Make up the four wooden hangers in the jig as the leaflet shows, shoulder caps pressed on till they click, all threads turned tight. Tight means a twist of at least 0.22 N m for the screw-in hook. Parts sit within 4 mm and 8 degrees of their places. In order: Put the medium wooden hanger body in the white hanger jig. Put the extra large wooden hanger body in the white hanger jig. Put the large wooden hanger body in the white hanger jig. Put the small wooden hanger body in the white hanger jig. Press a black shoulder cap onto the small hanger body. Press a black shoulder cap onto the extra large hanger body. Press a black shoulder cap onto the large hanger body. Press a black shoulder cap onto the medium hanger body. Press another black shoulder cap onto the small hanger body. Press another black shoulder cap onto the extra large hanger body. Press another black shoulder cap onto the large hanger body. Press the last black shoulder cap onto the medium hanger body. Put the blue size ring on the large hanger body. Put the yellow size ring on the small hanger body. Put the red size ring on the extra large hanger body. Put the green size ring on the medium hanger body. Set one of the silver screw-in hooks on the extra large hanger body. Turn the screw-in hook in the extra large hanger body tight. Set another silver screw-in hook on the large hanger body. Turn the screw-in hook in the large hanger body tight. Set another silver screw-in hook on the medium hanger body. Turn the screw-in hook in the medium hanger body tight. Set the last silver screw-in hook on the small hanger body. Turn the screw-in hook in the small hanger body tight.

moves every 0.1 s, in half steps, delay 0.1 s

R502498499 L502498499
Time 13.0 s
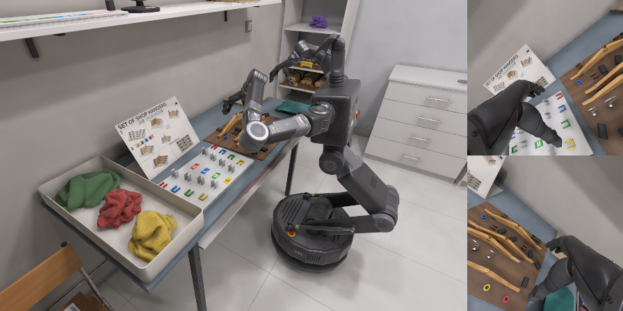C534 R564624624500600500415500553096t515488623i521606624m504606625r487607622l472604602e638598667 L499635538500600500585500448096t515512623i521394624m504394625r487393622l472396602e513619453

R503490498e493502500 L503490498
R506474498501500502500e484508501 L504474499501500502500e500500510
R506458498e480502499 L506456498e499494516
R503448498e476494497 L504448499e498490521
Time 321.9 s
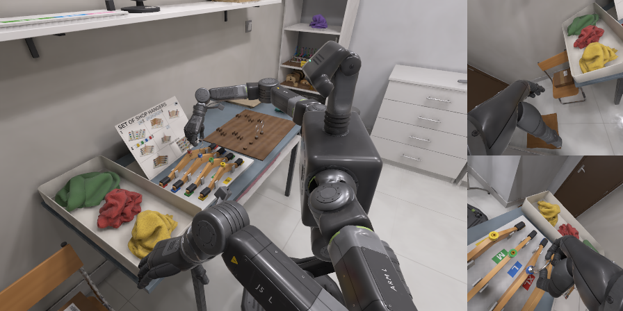C534 R453658503501600501452501412010t517530606i518565608m507544574r490540566l479539560e535603531 L463627324500600500598500482096t515512623i521394624m504394625r487393622l472396602e544595266

R503498501499588503500e558478521
R501496502499582503500
R503496501498578504500t501499500
R502498499498576501500
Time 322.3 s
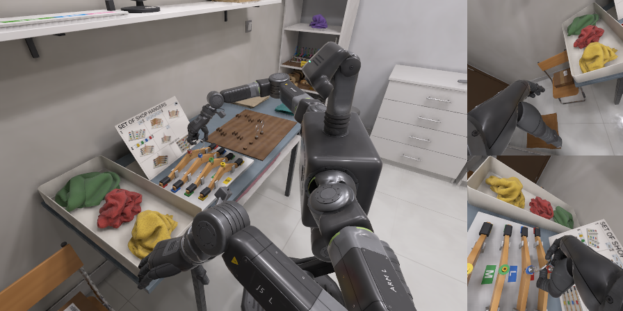C534 R453658504500600501410501457010t517530606i518565608m507544574r490540566l479539560e547599536 L464627323500600500598500482096t515512623i521394624m504394625r487393622l472396602e544595266

R502498499498576501500e502474499
R500498500500576500500
R500496500500576500500
R502500499500586500500
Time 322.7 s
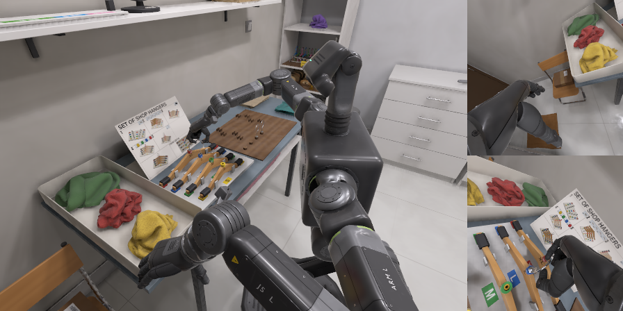C534 R453658504500600500401500510011t517529607i518564608m507544574r490540566l479539560e548595536 L464627323500600500598500482096t515512623i521394624m504394625r487393622l472396602e544595266

R502498499500600500500t501501500e441490478
R502498499500606500500
R502498499500608500500e414484457
R501500497500608500500t501501499
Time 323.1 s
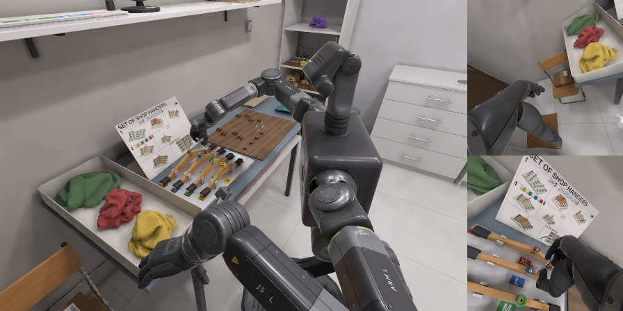C534 R454658504500600500431500572010t517529607i518564608m507544574r490540566l479539560e537593532 L464627324500600500598500482096t515512623i521394624m504394625r487393622l472396602e544595266

R501500497500608500500
R502500496501608497500e419502442
R502500496501606497500i499500500
R501500494499572498500
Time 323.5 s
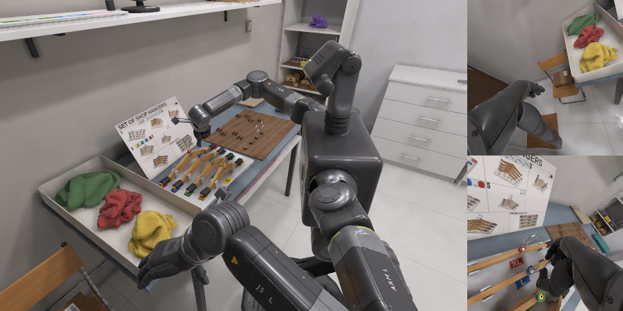C534 R454658504499600500501500600010t517530606i518565608m507544574r490540566l479539560e521593521 L463627323500600500598500482096t515512623i521394624m504394625r487393622l472396602e544595266

R502500496499532498500
R502498499499508498500
hold
R503500501i500500499
